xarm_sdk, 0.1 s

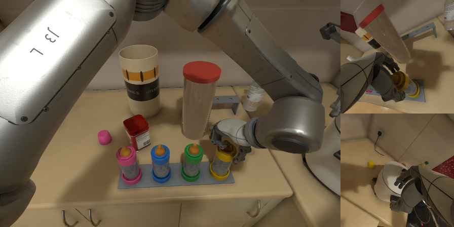R 506 -363 283, 0 0 -100, 26 -97 0, 49, tips 13 18 134, 26 84 135, 7 84 135, -11 44 71. L 455 -106 136, 0 -1 -100, -76 -65 0, 64, tips 12 -11 133, 26 -91 135, 7 -92 135, -11 -43 71. Base. Head 10 42. Camera 138 11 547, 73 12 -67, 17 -99 0
right.set_servo_cartesian([505.6, -362.7, 283.0, -179.8, 0.0, 15.0])
right.set_gripper_position(405)
right.move_thumb(13.3, 18.1, 133.8)
right.move_index(25.8, 83.8, 135.1)
right.move_middle(6.6, 83.6, 135.3)
right.move_ring(-10.8, 43.8, 71.4)
left.set_servo_cartesian([454.9, -106.1, 136.0, 179.8, -0.4, -49.5])
left.set_gripper_position(528)
left.move_thumb(12.1, -10.8, 133.4)
left.move_index(25.7, -91.2, 135.4)
left.move_middle(7.0, -91.7, 134.7)
left.move_ring(-10.7, -43.5, 71.1)
base.move(0.0, 0.0, 0.0)
head.move(9.5, 42.0)

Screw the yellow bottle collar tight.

right.set_servo_cartesian([505.5, -363.0, 282.5, -179.8, 0.0, 15.0])
right.set_gripper_position(403)
right.move_thumb(13.4, 17.8, 133.8)
right.move_index(25.8, 84.0, 135.2)
left.set_servo_cartesian([453.8, -105.6, 135.2, 180.2, 0.1, -25.0])
left.set_gripper_position(530)
left.move_thumb(12.4, -10.3, 133.3)
left.move_index(25.6, -90.7, 135.4)
left.move_middle(7.0, -91.6, 134.8)
left.move_ring(-10.7, -43.5, 71.2)
